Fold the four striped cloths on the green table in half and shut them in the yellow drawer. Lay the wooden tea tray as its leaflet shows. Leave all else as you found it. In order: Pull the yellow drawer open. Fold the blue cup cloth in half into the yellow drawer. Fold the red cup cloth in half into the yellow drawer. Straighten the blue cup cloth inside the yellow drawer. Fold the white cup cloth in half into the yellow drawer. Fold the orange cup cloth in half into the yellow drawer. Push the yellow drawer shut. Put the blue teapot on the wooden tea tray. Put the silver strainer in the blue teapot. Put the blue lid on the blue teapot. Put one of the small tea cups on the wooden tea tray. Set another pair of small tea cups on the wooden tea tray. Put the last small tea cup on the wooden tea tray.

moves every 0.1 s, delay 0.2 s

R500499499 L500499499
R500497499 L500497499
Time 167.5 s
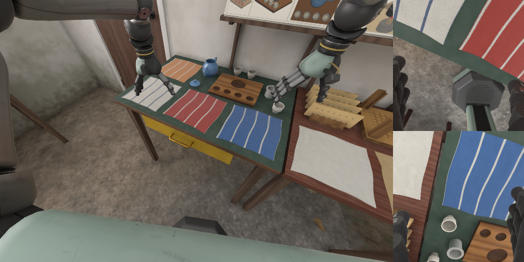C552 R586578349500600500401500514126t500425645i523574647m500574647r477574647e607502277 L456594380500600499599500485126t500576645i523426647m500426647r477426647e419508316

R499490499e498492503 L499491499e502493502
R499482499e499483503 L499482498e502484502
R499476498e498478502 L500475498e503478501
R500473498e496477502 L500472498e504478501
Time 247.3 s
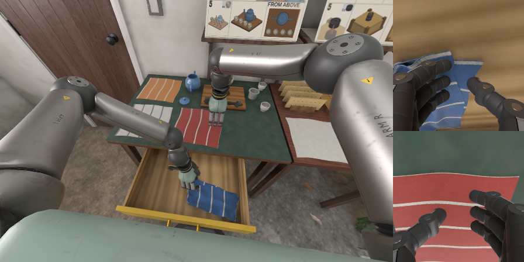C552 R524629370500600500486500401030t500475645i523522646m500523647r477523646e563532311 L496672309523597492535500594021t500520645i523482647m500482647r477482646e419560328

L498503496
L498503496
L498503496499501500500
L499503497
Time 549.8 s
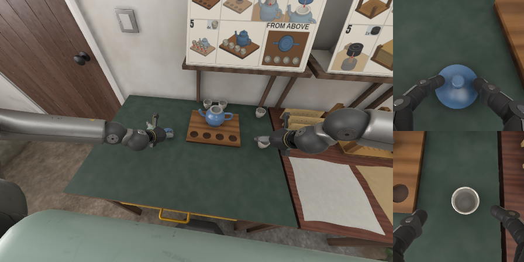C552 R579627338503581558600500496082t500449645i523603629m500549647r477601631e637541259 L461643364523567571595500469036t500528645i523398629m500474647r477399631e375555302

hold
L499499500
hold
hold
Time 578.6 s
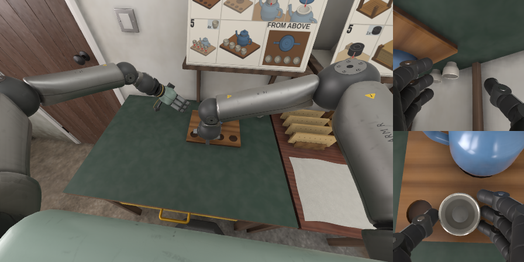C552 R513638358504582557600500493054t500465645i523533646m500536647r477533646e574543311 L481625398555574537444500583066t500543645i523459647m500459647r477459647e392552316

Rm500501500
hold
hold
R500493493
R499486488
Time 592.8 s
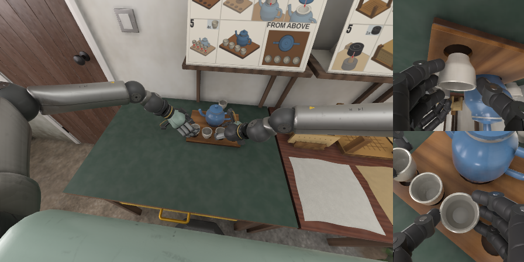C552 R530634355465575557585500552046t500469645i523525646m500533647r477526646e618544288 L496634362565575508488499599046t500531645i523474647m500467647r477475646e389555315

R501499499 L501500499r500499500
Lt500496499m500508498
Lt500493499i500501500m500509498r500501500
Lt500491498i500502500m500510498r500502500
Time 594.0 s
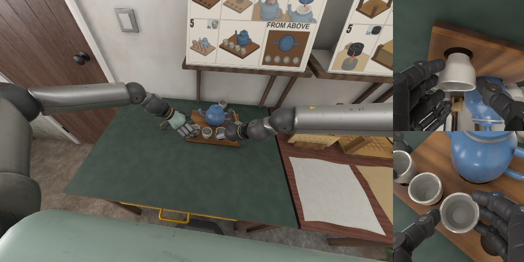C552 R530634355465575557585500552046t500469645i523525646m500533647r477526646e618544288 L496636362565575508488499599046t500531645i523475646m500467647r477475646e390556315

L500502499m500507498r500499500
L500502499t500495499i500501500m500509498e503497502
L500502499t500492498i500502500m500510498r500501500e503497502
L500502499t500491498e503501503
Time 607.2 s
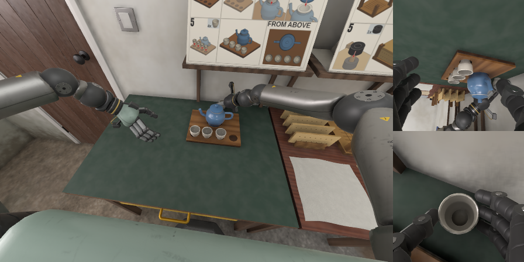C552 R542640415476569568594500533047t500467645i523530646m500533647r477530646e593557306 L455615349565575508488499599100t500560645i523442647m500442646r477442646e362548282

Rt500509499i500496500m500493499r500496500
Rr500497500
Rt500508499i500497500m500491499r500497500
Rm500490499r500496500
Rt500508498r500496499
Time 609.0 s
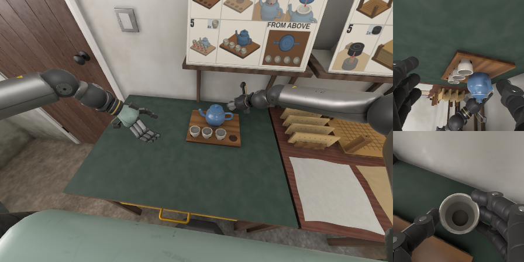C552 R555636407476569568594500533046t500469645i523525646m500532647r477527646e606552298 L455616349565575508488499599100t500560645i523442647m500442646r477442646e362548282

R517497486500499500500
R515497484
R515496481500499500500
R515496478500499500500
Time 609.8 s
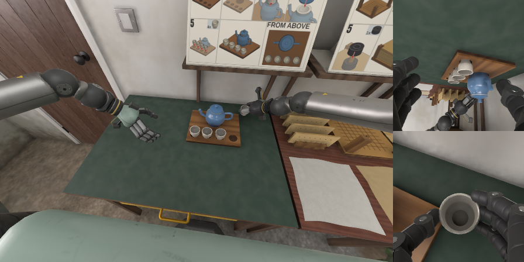C552 R569634393475569568594500535046t500469645i523525646m500532647r477527646e621548285 L454616349565575508488499599100t500560645i523442647m500442646r477442646e362548282

R505497474499499501500
R502497474499498500500
R499498476500497500500
R495499476500497500500
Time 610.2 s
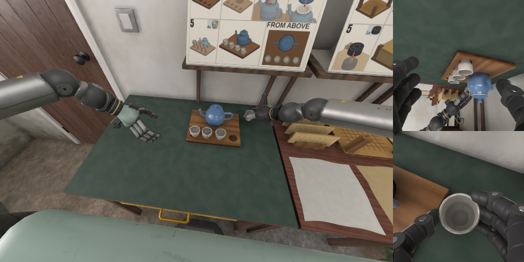C552 R573633382473569567593501536045t500469645i523525646m500532647r477528646e628547276 L454616349565575508488499599100t500560645i523442647m500442646r477442646e362548283

R492499476500497500500
R490498476500497500500
R488498476500497500500e504499493
R487499477500496500500e503497494
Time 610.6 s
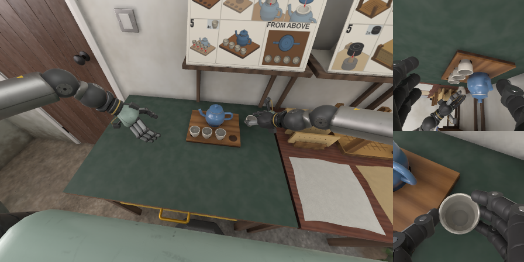C552 R570632372471569566592500540045t500469645i523525646m500532647r477528646e632547270 L454616349565575508488499599100t500560645i523442647m500442646r477442646e362548283

R486499480500496500500
R486499482500497501500
R486498484500497501500
R486499486
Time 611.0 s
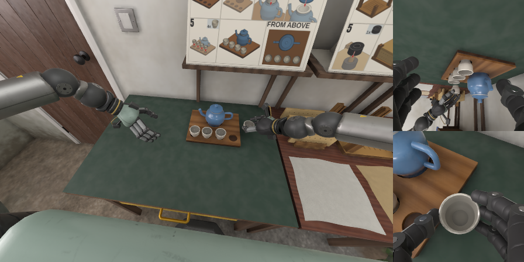C552 R565632362468569564589500545045t500469645i523525646m500532647r477528646e634546266 L454615349565575508488499599100t500560645i523442647m500442646r477442646e362548283

R486499488500498500500
R485500490500498500500
R485501492
R485502494500499500500
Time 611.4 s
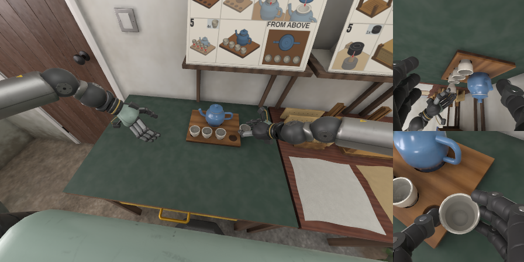C552 R558631357465569563588501548045t500469645i523525646m500532647r477528646e634547266 L454615349565575508488499599100t500560645i523442647m500442646r477442646e362548283

R485503495
R484503496
R485502496
R489502497
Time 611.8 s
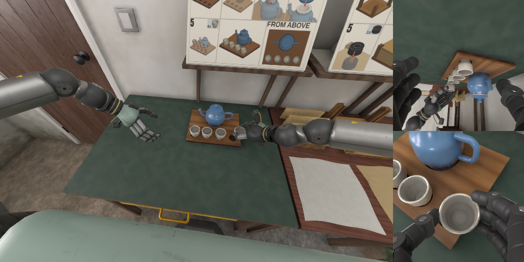C552 R552633354464569563587501549045t500469645i523525646m500532647r477528646e633547269 L455615349565575508488499599100t500560645i523442647m500442646r477442646e362548283

hold
hold
hold
R501499499500499500500
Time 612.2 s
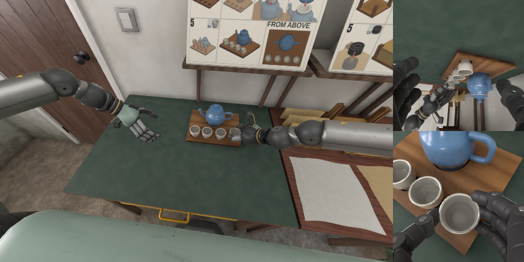C552 R547634353464569563587501549045t500469645i523525646m500532647r477528646e631548272 L455615349565575508488499599100t500560645i523442647m500442646r477442646e362548283

hold
R500499499
hold
hold
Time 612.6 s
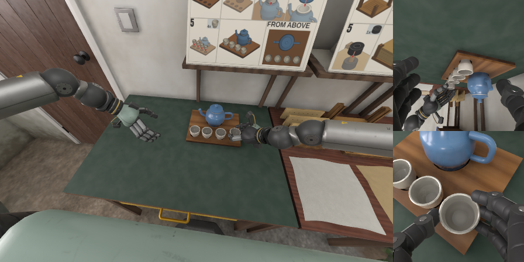C552 R547634353464569562587501550045t500469645i523525646m500532647r477528646e631548272 L455615349565575508488499599100t500560645i523442647m500442646r477442646e362548283

R500499500
hold
R500499499
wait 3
R500501499
R500502499
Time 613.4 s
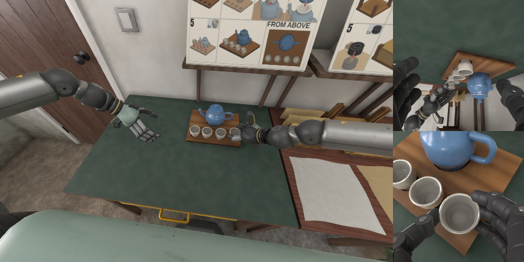C552 R547634353464569562587501550045t500469645i523525646m500532647r477528646e631548273 L455615349565575508488499599100t500560645i523442647m500442646r477442646e362548283

R500502499
R500502499
R500503499
R501503499
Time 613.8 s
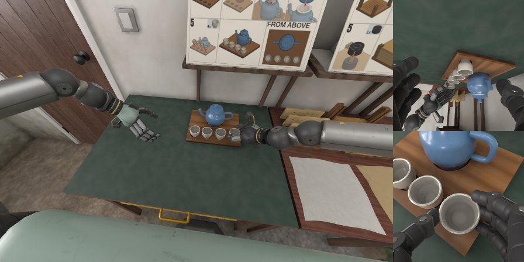C552 R547635354464569562587501550045t500469645i523525646m500532647r477528646e631549273 L455615349565575508488499599100t500560645i523442647m500442646r477442646e362548283

R501502499
R500502499
R500502498
R500503498
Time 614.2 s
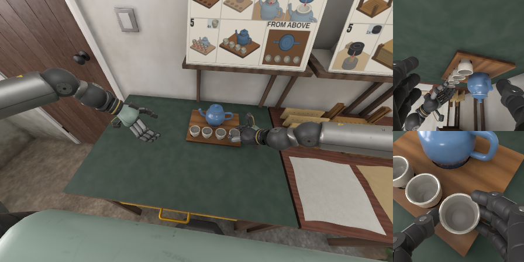C552 R547636354464569562587501550045t500469645i523525646m500532647r477528646e630549273 L455615349565575508488499599100t500560645i523442647m500442646r477442646e362548283

R500502499
R500502499
hold
R500499499
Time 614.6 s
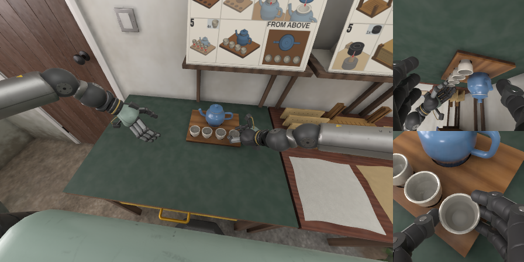C552 R547637353464569562587501550045t500469645i523525646m500532647r477527646e630550273 L455615349565575508488499599100t500560645i523442647m500442646r477442646e362548283

hold
hold
hold
hold
hold
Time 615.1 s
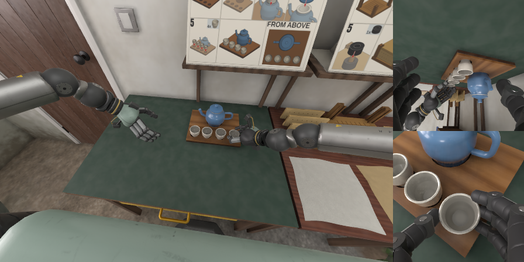C552 R546637353464569562587500550045t500469645i523525646m500532647r477527646e630550273 L455615349565575508488499599100t500560645i523442647m500442646r477442646e362548283

Rt500506499m500492498r500498500
Rt500502500m500497500r500499500
Rt500499500m500501500r500501500
Ri500501500
Rt500499500i500502500m500501500r500501500
Rt500499500m500501500r500501500
Rt500497500i500504500m500503500r500503500
Rt500493500i500509500m500506500r500508500
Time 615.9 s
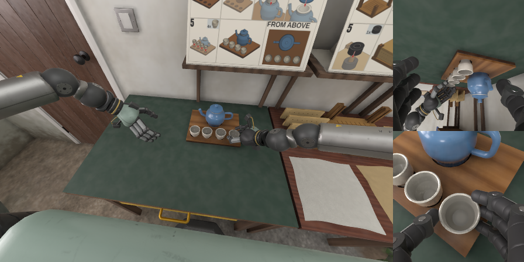C552 R546637353464569562587501550049t500468645i523525646m500534647r477529646e630550273 L455615349565575508488499599100t500560645i523442647m500442646r477442646e362548283

Rt500490500i500514500m500509499r500511500
Rt500492500m500506499r500510500
Rm500503499
hold
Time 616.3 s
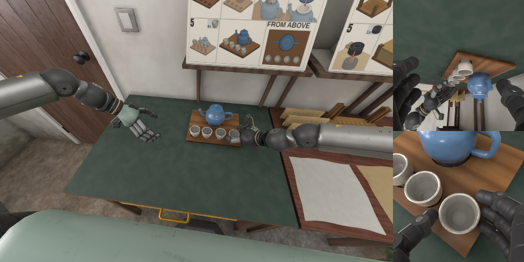C552 R546637353464569562587501550058t500463645i523533646m500539647r477535646e630550273 L455615349565575508488499599100t500560645i523442647m500442646r477442646e362548283

Rm500499500
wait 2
R502496496
R504492493
R505489491
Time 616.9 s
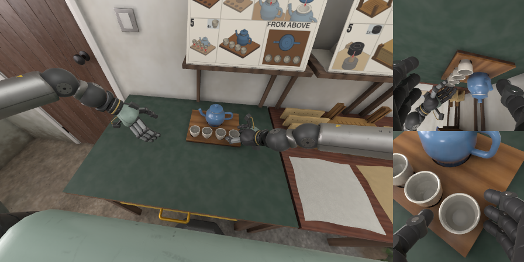C552 R546637353464569562587501550065t500458645i523540646m500541646r477541646e630550273 L455615349565575508488499599100t500560645i523442647m500442646r477442646e362548283

R506489490
R507489489
R508488489500501500500
R508487489500502500500
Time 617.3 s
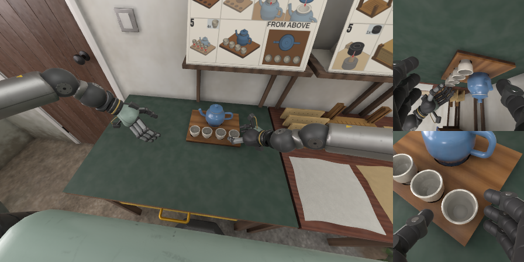C552 R548634350464569562587501550065t500458645i523540646m500541646r477541646e633549269 L455615349565575508488499599100t500560645i523442647m500442646r477442646e362548283

R509487488499504499500
R510487488499506499500
R510487488499506499500t500498500i500502500m500501500r500501500
R511487488499506500500t500495500i500505500m500505500r500505500
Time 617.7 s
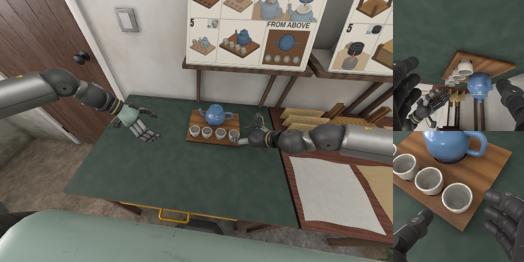C552 R552628345466570563588500547065t500458645i523540646m500541646r477541646e636547263 L454615349565575508488499599100t500560645i523442647m500442646r477442646e362548283

R511487488498507500500t500491500i500509500m500508500r500508500
R512488488498507499500t500489500i500511500m500511500r500511500
R512488489499506499500t500488500i500512500m500512500r500512500
R512489490499505499500t500489500i500510500m500510500r500511500
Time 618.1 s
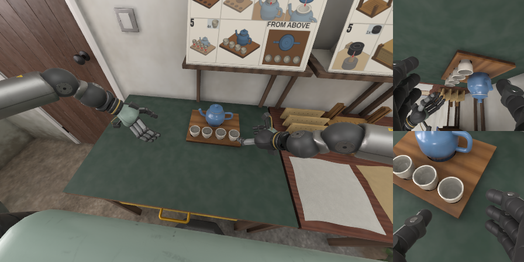C552 R556623340473571565592501538072t500454645i523544646m500545646r477544646e638544257 L454615349565575508488499599100t500560645i523442647m500442646r477442646e362548283

R512490490499505499500r500507500
R512491491499505499500
R511492491498505499500
R510493493499504499500m500501500
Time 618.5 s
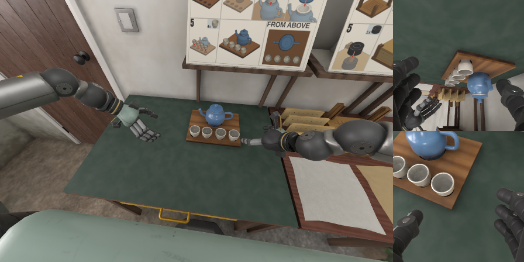C552 R562619336479573566595500530096t500443645i523556646m500556647r477557647e640543252 L455615349565575508488499599100t500560645i523442647m500442646r477442646e362548283

R509494494499503500500
R506496496499502500500
Re499494501
hold
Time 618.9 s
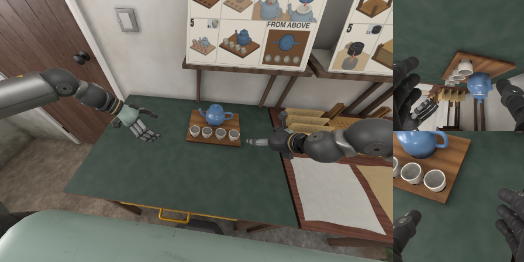C552 R566616333483574565597500524099t500441645i523557646m500558647r477558647e641542248 L455615349565575508488499599100t500560645i523442647m500442646r477442646e362548283

hold
hold
hold
hold
